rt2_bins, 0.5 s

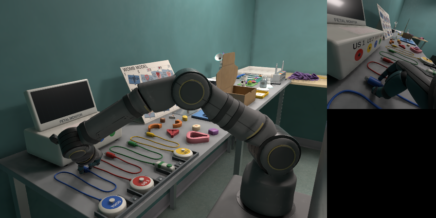R 575 154 13, 50 -3 -87, -7 -100 0, 12, tips 13 22 105, 13 56 106, 5 37 63. Base. Camera -9 642 431, 50 -82 -29, -85 -52 0

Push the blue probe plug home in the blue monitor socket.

0 128 128 127 128 128 128 255 128 134 126 129 122 126 128 128 126 128 128 128
